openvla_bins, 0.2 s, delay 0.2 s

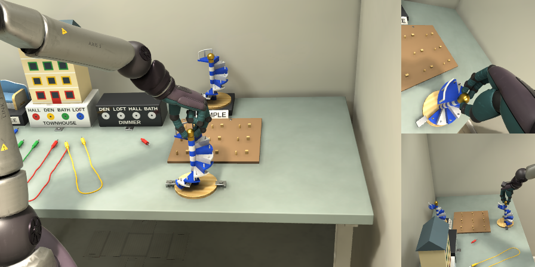R -24 -5 1201, 7 87 49, 93 -23 28, 14, tips 14 32 124, 24 62 125, 7 59 125, -10 42 56, -22 41 51. Base. Camera 1549, -8 -86 -50

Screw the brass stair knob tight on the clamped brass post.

128 128 128 133 192 165 0 128 128 128 128 128 128 128 128 128 128 128 128 128 128 128 128 128 128
